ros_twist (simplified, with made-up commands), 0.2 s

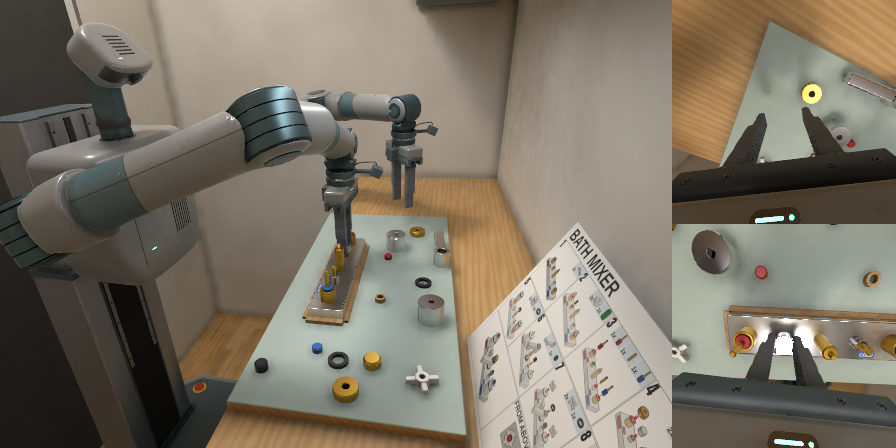R 487 175 78, 0 0 -100, -5 -100 0, 29. L 606 417 114, 0 0 -100, 57 -82 0, 60. Base. Camera 713 -698 556, -25 87 -42, 97 25 -5

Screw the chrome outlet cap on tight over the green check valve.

right_twist: {linear: {x: 0.001, y: 0.000, z: -0.002}, angular: {x: 0.01, y: 0.01, z: -2.05}}
right_gripper: {position: 0.019}
left_twist: {linear: {x: 0.000, y: 0.000, z: 0.000}, angular: {x: 0.00, y: 0.00, z: 0.00}}
left_gripper: {position: 0.060}
cmd_vel: {linear: {x: 0.000, y: 0.000}, angular: {z: 0.00}}
